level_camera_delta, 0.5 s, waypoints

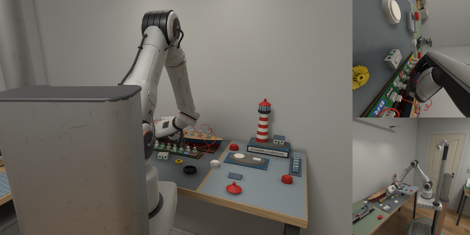R -46 492 1191, 16 71 68, -97 -2 25, 0, tips 23 53 155, 26 78 157, 9 64 89, -14 60 80, -31 60 72. Base. Camera 534, -1 29 96, 100 2 0

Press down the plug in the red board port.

R500501500499500500504t502494500i499509500m499498515r500497513l502496511 B500501500
